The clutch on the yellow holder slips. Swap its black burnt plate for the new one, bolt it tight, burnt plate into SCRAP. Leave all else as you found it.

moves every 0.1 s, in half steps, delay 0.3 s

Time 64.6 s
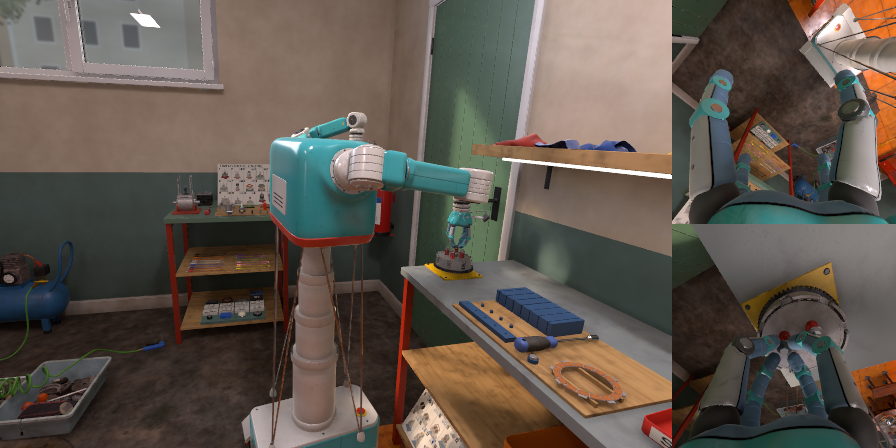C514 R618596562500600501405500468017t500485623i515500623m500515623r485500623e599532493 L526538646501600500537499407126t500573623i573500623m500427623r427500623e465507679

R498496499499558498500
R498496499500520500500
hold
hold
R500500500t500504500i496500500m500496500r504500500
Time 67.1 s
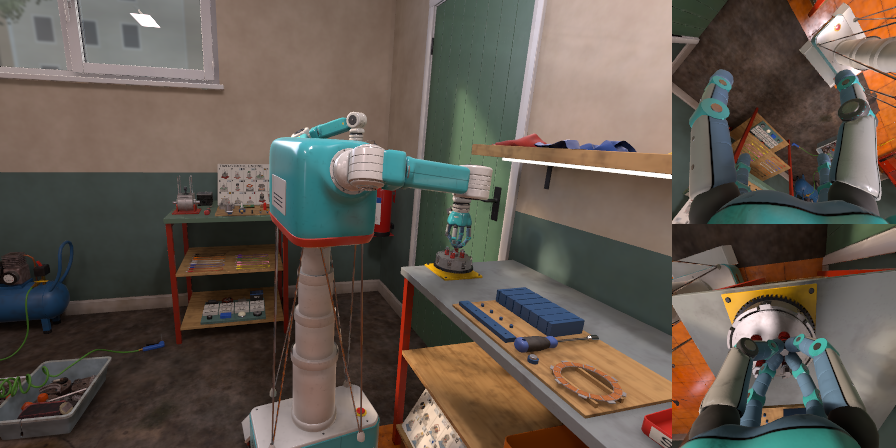C514 R618596562500600500589500455007t500491622i510500622m500511622r490500622e599530494 L525538646501600500537499407126t500573623i573500623m500427623r427500623e465507679

R500502500500398500500i476500481m500474481r526500481
R500502500500398500500
R498502501500398500500
R498502499500398500500
R498502499500404500500t500517488i475500481m500473480r527500479
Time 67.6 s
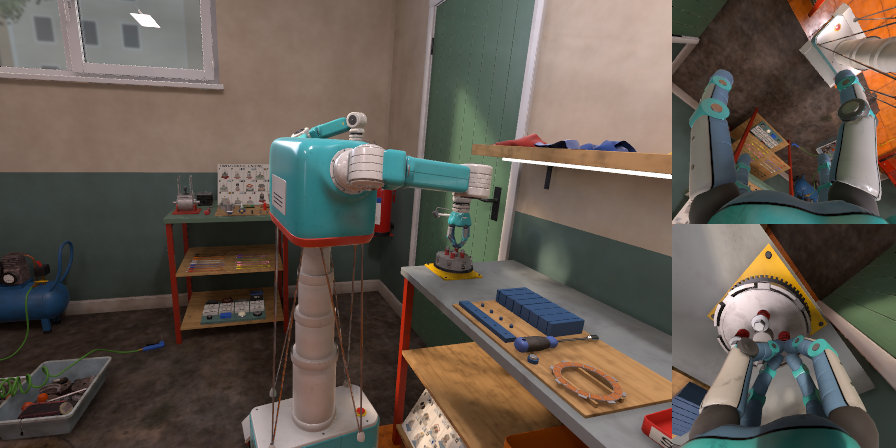C514 R618596562500600500588500547006t500491621i509500621m500511622r490500622e599529494 L525538645501600500537499407126t500573623i573500623m500427623r427500623e465507679

R498502501500440500500
hold
R498502499498496501500
hold
Rt500517489i476500482r526500480
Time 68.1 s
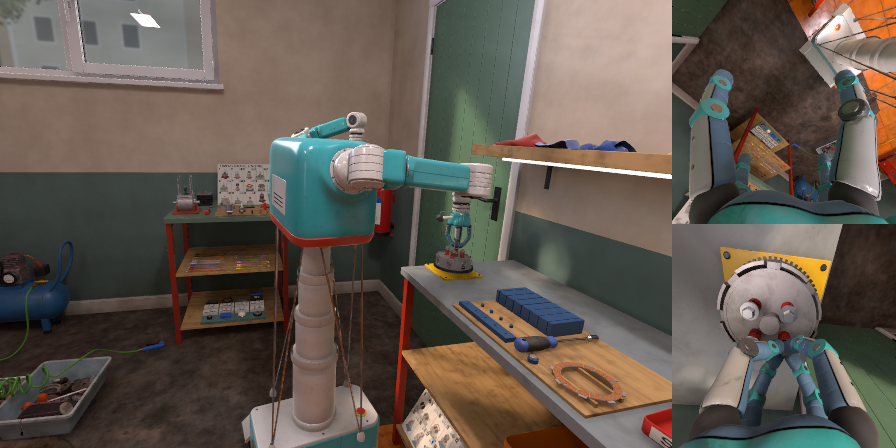C514 R618596562501600500543499590006t500491621i509500621m500511622r490500622e599529493 L525538645501600500537499407126t500573623i573500623m500427623r427500623e465507679

Rt500512492i482500487m500479486r520500486
R498500499t500502499i495500497m500492496r507500496
R498498501t500495501i504500501m500502500r497500500
Rt500494502i506500502m500504501r495500501
Rt500494502i506500502r495500501
R499496498i506500502r495500501
Rt500499501i503500501r498500501
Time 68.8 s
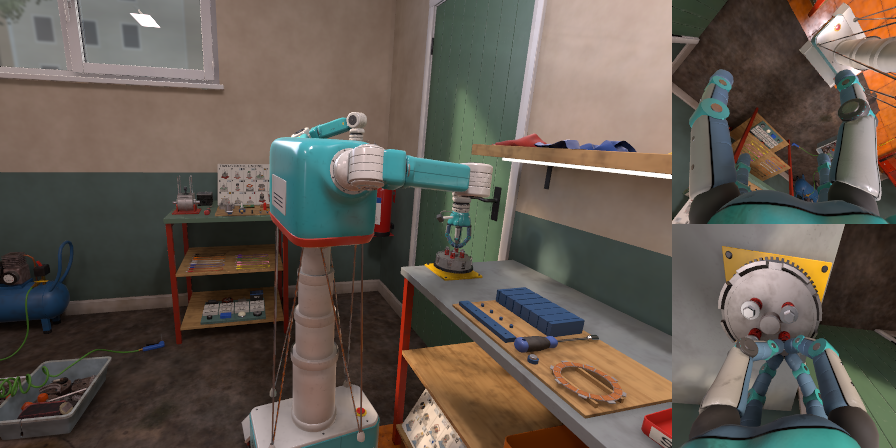C514 R618596562500600500542500591010t500488622i511500622m500512622r489500622e599528494 L526538645501600500537499407126t500573623i573500623m500427623r427500623e465507679

Rt500501500i501500500
Ri499500500r501500500
hold
R498492499500504500500
R498484499500510500500
R498480499502528499500
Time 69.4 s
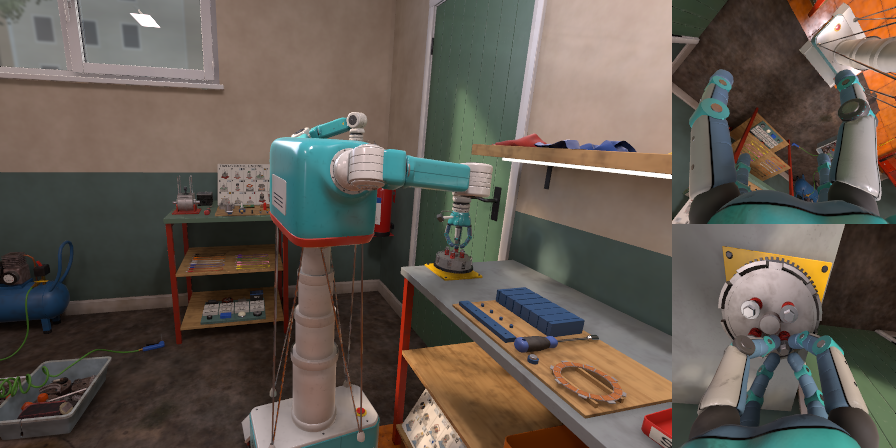C514 R618596562500600499542500591016t500485623i515500623m500515623r485500623e599528494 L526538646501600500537499407126t500573623i573500623m500427623r427500623e465507679

R497482497502550499500
R496488493500570500500
R494494493500588500500
R494496493500598500500
R493496491500600500500
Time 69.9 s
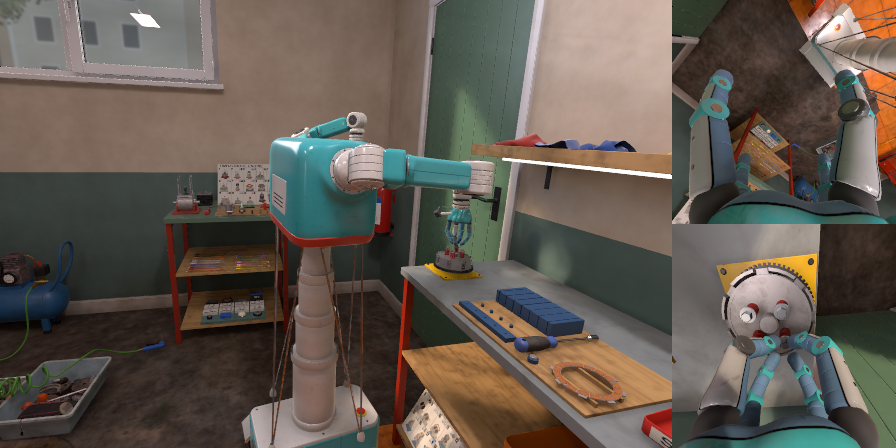C514 R618592561500600500572500569016t500485623i515500623m500515623r485500623e600526492 L526538646501600500537499407126t500573623i573500623m500427623r427500623e465507679

R493498491500602500500
R493498491500602500500
R495498491500602500500
R496496493500600500500
R494496493500600500500e501510489
